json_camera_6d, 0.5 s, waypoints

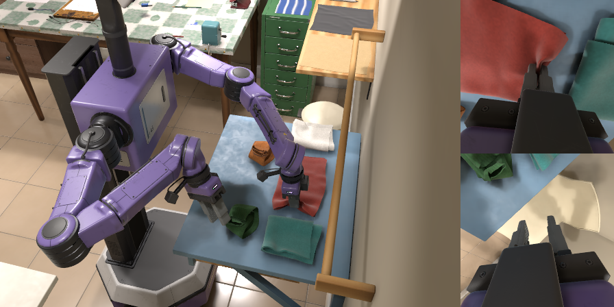R -29 168 1158, 38 83 41, 69 5 -72, 34. L 200 151 1367, 17 69 70, -25 72 -65, 7. Base. Camera 1865, -3 -72 -70
{"right": {"position": [-0.029, 0.168, 1.158], "rotation": [0.619, -0.559, 0.551, 0.688, 0.047, -0.725], "gripper": 0.034}, "left": {"position": [0.200, 0.151, 1.367], "rotation": [0.954, 0.066, -0.294, -0.250, 0.717, -0.651], "gripper": 0.007}, "base": [0.000, 0.000, 0.000]}

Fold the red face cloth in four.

{"right": {"position": [-0.029, 0.168, 1.158], "rotation": [0.619, -0.559, 0.552, 0.688, 0.047, -0.724], "gripper": 0.034}, "left": {"position": [0.202, 0.123, 1.351], "rotation": [0.957, 0.075, -0.279, -0.253, 0.684, -0.684], "gripper": 0.007}, "base": [0.000, 0.000, 0.001]}
